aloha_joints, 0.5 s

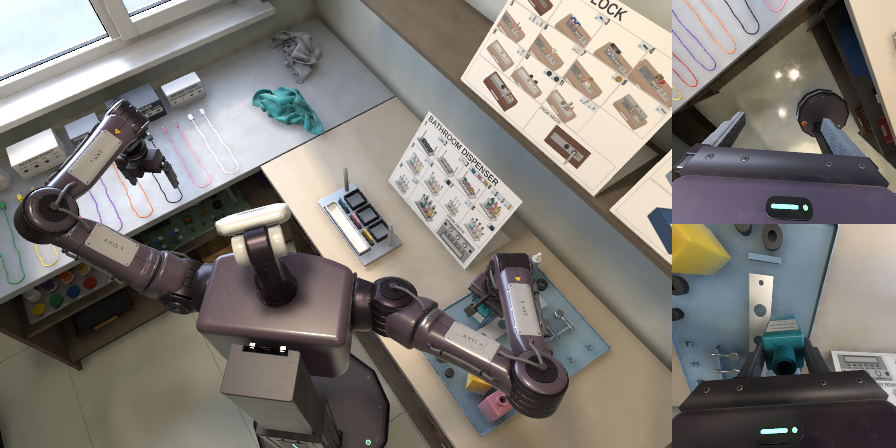R joints 69 124 -87 129 -66 -1 -44, 227 -480 919, 8 0 -100, 65 76 5, 51. L joints -2 136 1 104 -75 44 111, 399 442 1153, 0 0 -100, 0 -100 0, 110. Torso joints 740. Base. Camera -301 -217 2190, 50 12 -86, 13 -99 -6
[-0.035, 2.376, 0.024, 1.811, -1.305, 0.770, 1.945, 1.00, 1.206, 2.156, -1.526, 2.248, -1.158, -0.017, -0.772, 0.46, 0.740, 0.000, 0.000, 0.000]

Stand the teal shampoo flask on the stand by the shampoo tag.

[-0.032, 2.374, 0.022, 1.814, -1.305, 0.769, 1.946, 1.00, 1.242, 1.740, -1.418, 2.265, -1.242, -0.160, -0.310, 0.37, 0.740, 0.000, 0.000, 0.000]
